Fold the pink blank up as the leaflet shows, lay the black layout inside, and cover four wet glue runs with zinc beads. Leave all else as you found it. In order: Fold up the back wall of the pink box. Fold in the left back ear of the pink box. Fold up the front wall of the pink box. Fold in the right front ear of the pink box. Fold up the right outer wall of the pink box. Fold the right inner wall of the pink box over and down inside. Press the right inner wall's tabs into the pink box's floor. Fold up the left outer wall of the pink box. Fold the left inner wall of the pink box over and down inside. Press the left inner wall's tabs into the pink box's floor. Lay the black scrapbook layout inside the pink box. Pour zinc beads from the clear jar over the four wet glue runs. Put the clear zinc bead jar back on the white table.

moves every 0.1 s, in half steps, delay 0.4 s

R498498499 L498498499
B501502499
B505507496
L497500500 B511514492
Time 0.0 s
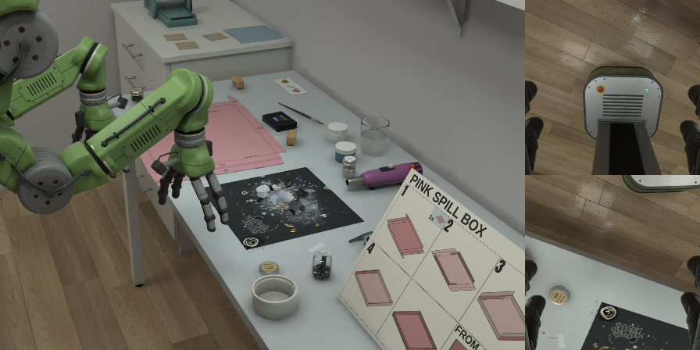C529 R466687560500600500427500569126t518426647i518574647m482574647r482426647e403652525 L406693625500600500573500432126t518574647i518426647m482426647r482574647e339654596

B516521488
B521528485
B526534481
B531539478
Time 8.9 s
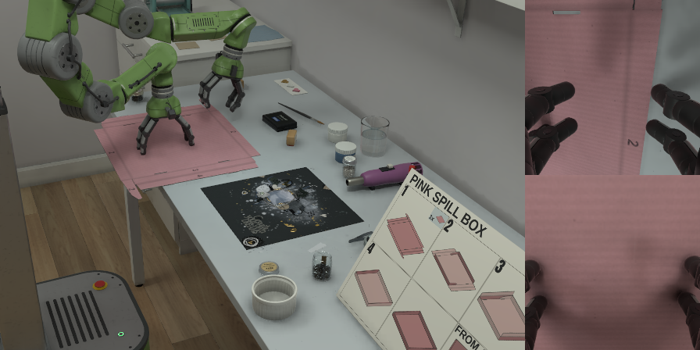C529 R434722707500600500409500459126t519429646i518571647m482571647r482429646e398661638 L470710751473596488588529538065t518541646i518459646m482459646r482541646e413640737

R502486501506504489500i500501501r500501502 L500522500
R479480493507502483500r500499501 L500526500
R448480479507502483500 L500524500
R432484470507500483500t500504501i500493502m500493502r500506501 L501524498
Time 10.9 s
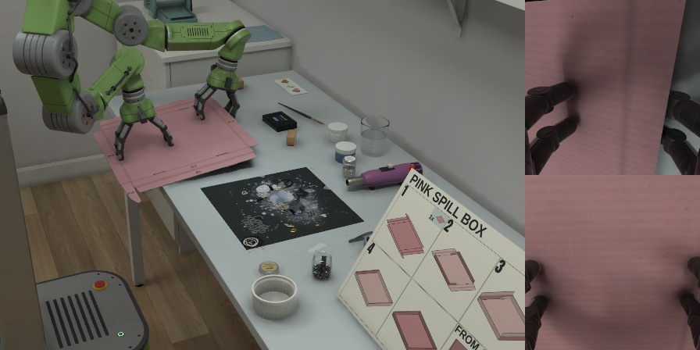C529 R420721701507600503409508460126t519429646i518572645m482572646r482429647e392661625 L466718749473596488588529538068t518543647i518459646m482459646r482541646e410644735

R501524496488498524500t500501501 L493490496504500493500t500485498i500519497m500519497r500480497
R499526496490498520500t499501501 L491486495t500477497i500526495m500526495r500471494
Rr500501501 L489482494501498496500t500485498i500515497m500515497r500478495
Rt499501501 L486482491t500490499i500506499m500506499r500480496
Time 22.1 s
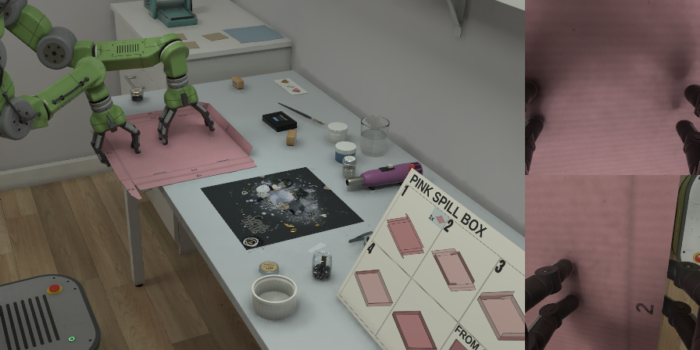C529 R405722696523597511412526460071t518459647i518545647m482545647r482459647e357663619 L448720723512599505591487540126t519571647i518427645m482427645r482570647e364655716

R518480510i500492500m500492500 Lm500508503
R522482511i500491499m500491499 Li500509503
R525486512i500490499m500490499 Lm500508503
R527490515i500488499m500488499 Li500508503
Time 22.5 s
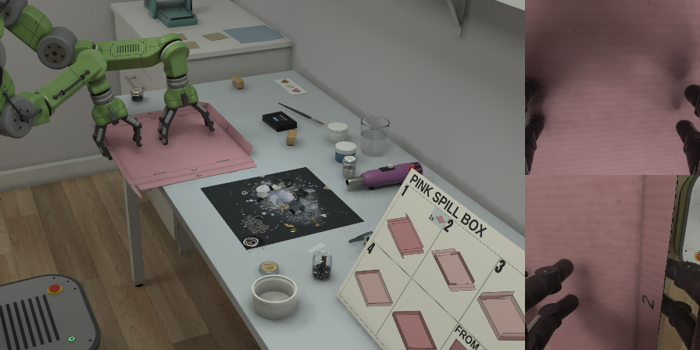C529 R406718696524596511412526460070t518459647i518545647m482545647r482459647e358662620 L448720723512599505591487540126t519571647i518427646m482427646r482570647e364655716

R526494517i500487499m500487499
R526500517i500485499m500485499
R525506514501502498500i500485499m500484499 Li500505502
R523512514i500484499m500484499 Lm500503501
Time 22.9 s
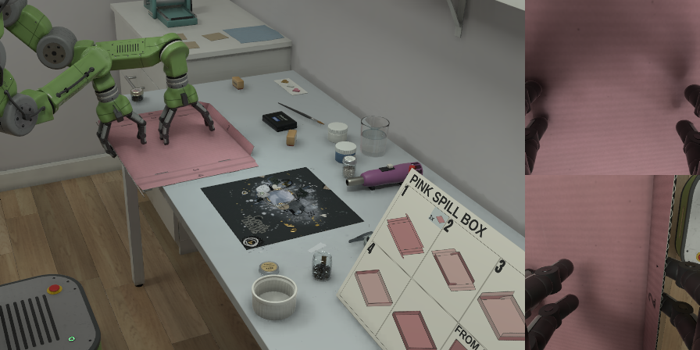C529 R410717697523597511412525460072t518459647i518547647m482547647r482459647e359662623 L448719723512599505591487540124t519571647i518431647m482431647r482570647e364655716

Ri500484499m500484499 Li500503501m500502500
R512506508m500484499 Lm500501500
R503492503i500484499m500483499 Li500502501
R494478498501500496500t500496500i500488500m500487500r500496500 Li500501501m500499500
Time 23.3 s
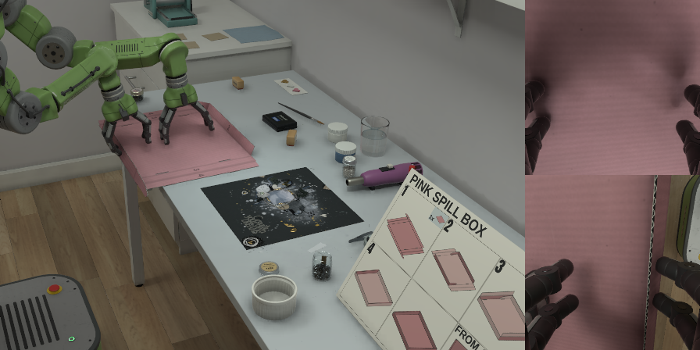C529 R412718699522597510412524460069t518459647i518544646m482545646r482459647e361662626 L448719723513599505590486540122t519570647i518432648m482432648r482570647e364655716

R494466486500500500500t500494500i500493500m500493500r500493500 Li500501501
R498466466498500506500t500499500i500495500m500494500r500498500 Li500502501
R517472440495500509500t500495500i500503501m500503501r500495500
R535480419494500513500t500501500i500503500m500502500r500501500 Li500503501m500501501
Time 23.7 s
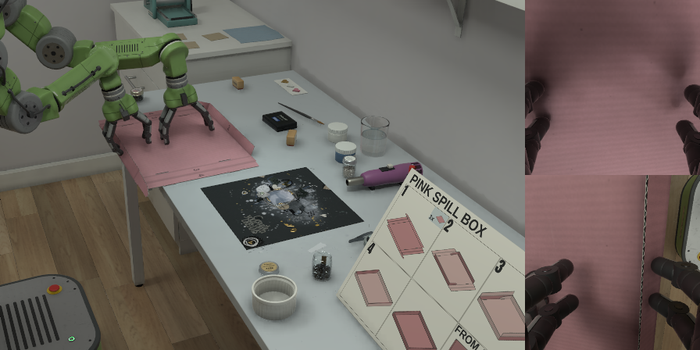C529 R411716698522597510412524460063t518458647i518537646m482537646r482459647e360662626 L448719723512599505590487540124t519570647i518431647m482431647r482570647e364655716

R545484407493500515500t500494500i500514500m500514500r500494500
R549484402494500513500t500501500i500508500m500509500r500501500
R551486401492500512500t500495500i500512500m500512500r500495500
R553488402492502512500t500499500i500505500m500505500r500499500
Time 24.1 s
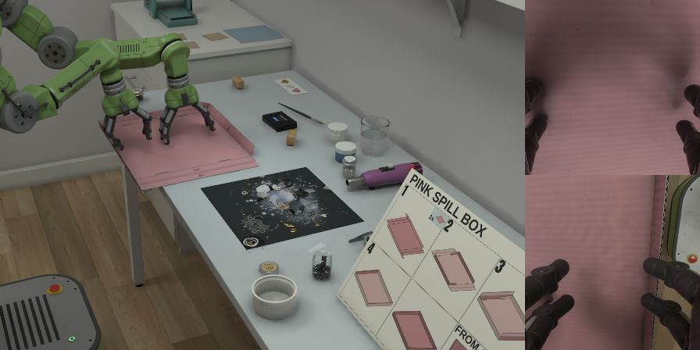C529 R415710687516598508410518459068t518453647i518537647m482537647r482454647e358660622 L448719723512599505590487541125t519571647i518429647m482430647r482570647e364655716

R552490403492502512500t500493500i500509500m500509500r500493500
R547496412492500512500t500499500i500503500m500503500r500498500
R534512440t500494500i500507500m500507500r500493500 Lm500501500
R521526469497500503500t500490500i500510500m500510500r500490500
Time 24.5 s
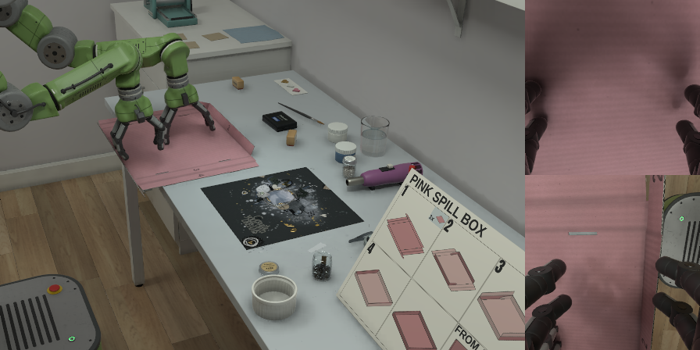C529 R425707667506600504409507459082t518450647i518549647m482548647r482451647e358657623 L448719723513599505590487541125t519571647i518429647m482430647r482570647e364655716

R510520489497500501500t500485500i500515500m500515500r500485500
Rt500483500i500517500m500518500r500483500
Rt500489500i500513500r500487500
Rt500494499r500493499 Lm500501501
